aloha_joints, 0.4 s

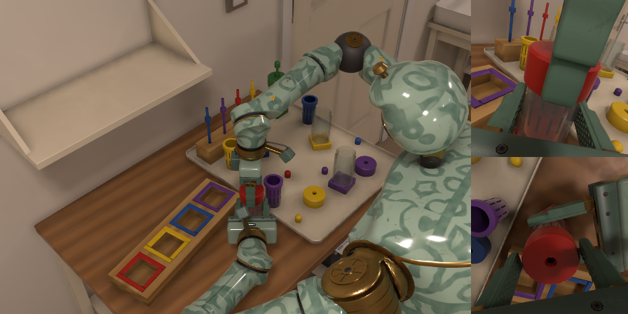R joints 118 10 -108 92 -99 88 -162, 474 4 133, 0 1 -100, -56 83 1, 69. L joints 71 43 -101 120 -36 -36 -65, 477 -1 84, 59 -79 -13, -80 -60 1, 54. Torso joints 265. Base. Camera -66 707 1017, 48 -58 -66, -79 -61 -4
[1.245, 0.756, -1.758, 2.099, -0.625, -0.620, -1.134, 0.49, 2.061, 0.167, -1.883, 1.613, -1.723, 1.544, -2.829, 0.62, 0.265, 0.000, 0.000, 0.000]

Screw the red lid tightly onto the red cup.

[1.248, 0.755, -1.761, 2.099, -0.618, -0.620, -1.138, 0.40, 2.064, 0.165, -1.888, 1.608, -1.714, 1.541, -2.968, 0.50, 0.265, 0.000, 0.000, 0.000]
